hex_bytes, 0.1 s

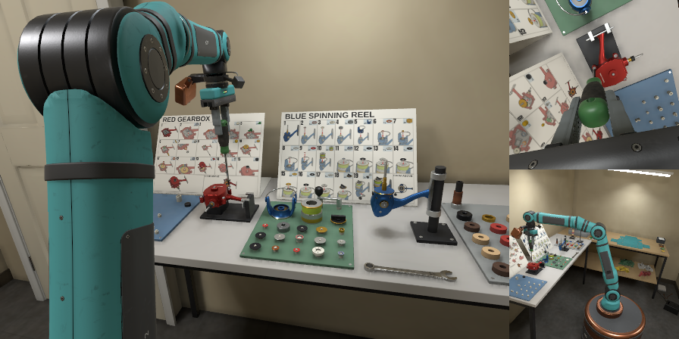R -108 180 891, 1 100 0, -46 1 -89, 31. Base. Camera 430, -2 33 94, 100 7 0

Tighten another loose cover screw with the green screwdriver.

800800800800800800FFF800800800
